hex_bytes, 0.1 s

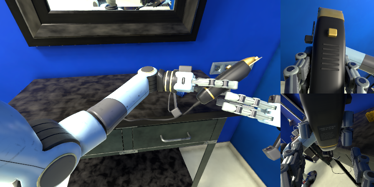R 223 226 313, -91 -5 40, 31 57 76, 75. L 242 189 333, 95 -7 -31, -29 -57 -77, 43. Camera 362, 0 54 84, 100 0 0

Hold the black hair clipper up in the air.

7FA80788C800800800476800800801800800800AA4
